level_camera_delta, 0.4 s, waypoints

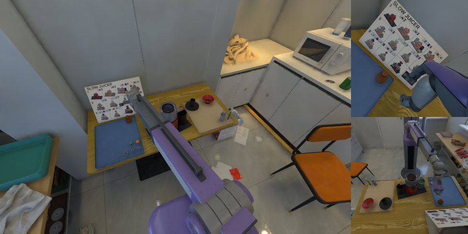R -305 761 754, 3 100 1, -43 1 90, 36, tips 15 21 122, 24 71 123, 6 72 123, -9 31 78, -19 32 70. Base. Head -20 49. Camera 1672, 0 75 66, 100 0 0

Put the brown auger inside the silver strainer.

R417580516499487503501t500502501i500502500m500502500r500500500l500501501 B500500500
